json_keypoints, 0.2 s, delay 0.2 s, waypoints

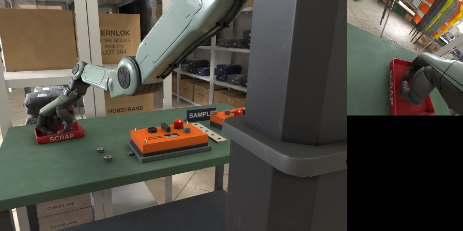R 726 361 7, 0 0 -100, 37 93 0, 4, tips 22 40 129, 24 73 131, 8 52 88, -13 49 78. Base. Camera -326 281 367, 90 -33 -28, -34 -94 0
{"arm": {"points": [725.9, 361.5, 126.6, 721.8, 350.2, 6.6, 730.6, 372.3, 6.6], "thumb": [21.9, 39.6, 128.6], "index": [23.9, 72.6, 130.6], "middle": [8.0, 52.3, 87.7], "ring": [-13.2, 49.1, 77.6]}, "base": [0.0, 0.0, 0.000]}

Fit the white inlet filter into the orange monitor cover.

{"arm": {"points": [727.0, 356.1, 152.0, 722.5, 345.2, 32.0, 731.7, 367.5, 32.0], "thumb": [22.0, 39.4, 127.8], "index": [23.9, 72.5, 130.5], "middle": [8.0, 52.1, 88.6], "ring": [-13.6, 48.4, 79.5]}, "base": [0.5, 0.0, 0.000]}
